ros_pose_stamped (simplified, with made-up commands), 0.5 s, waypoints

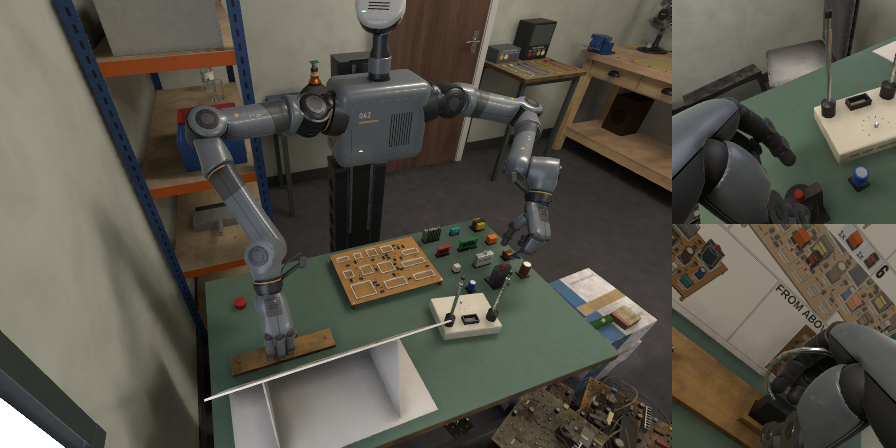R 560 -413 50, 0 -8 -100, 100 2 -1, 27, tips 17 25 124, 25 68 125, 6 69 125, -15 69 121. L 504 231 126, -10 -40 -91, -99 8 8, 22, tips 17 -20 124, 26 -72 125, 6 -44 75, -13 -40 67. Base. Camera 1051 -419 797, -74 21 -63, 28 96 -1
right_pose: {position: {x: 0.5605, y: -0.4128, z: 0.0501}, orientation: {x: 0.698, y: 0.715, z: -0.031, w: 0.027}}
right_gripper: {position: 0.0273}
right_thumb: {thumb_x: 0.0165, thumb_y: 0.0248, thumb_z: 0.1239}
right_index: {index_x: 0.0255, index_y: 0.0684, index_z: 0.1246}
right_middle: {middle_x: 0.0056, middle_y: 0.0688, middle_z: 0.1248}
right_ring: {ring_x: -0.0145, ring_y: 0.0689, ring_z: 0.1209}
left_pose: {position: {x: 0.5040, y: 0.2306, z: 0.1262}, orientation: {x: 0.669, y: -0.712, z: 0.114, w: 0.180}}
left_gripper: {position: 0.0216}
left_thumb: {thumb_x: 0.0166, thumb_y: -0.0200, thumb_z: 0.1236}
left_index: {index_x: 0.0258, index_y: -0.0724, index_z: 0.1252}
left_middle: {middle_x: 0.0056, middle_y: -0.0438, middle_z: 0.0749}
left_ring: {ring_x: -0.0131, ring_y: -0.0404, ring_z: 0.0665}
base: {forward: 0.0000, left: 0.0000, turn_left: 0.000}

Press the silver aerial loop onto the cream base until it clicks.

right_pose: {position: {x: 0.5591, y: -0.4134, z: 0.0517}, orientation: {x: 0.698, y: 0.715, z: -0.034, w: 0.024}}
right_gripper: {position: 0.0277}
right_thumb: {thumb_x: 0.0167, thumb_y: 0.0250, thumb_z: 0.1237}
right_index: {index_x: 0.0251, index_y: 0.0682, index_z: 0.1248}
right_middle: {middle_x: 0.0056, middle_y: 0.0691, middle_z: 0.1249}
right_ring: {ring_x: -0.0149, ring_y: 0.0688, ring_z: 0.1210}
left_pose: {position: {x: 0.5050, y: 0.2299, z: 0.1259}, orientation: {x: 0.669, y: -0.712, z: 0.113, w: 0.180}}
left_gripper: {position: 0.0217}
left_thumb: {thumb_x: 0.0166, thumb_y: -0.0193, thumb_z: 0.1237}
left_index: {index_x: 0.0258, index_y: -0.0725, index_z: 0.1252}
left_middle: {middle_x: 0.0056, middle_y: -0.0438, middle_z: 0.0750}
left_ring: {ring_x: -0.0132, ring_y: -0.0404, ring_z: 0.0666}
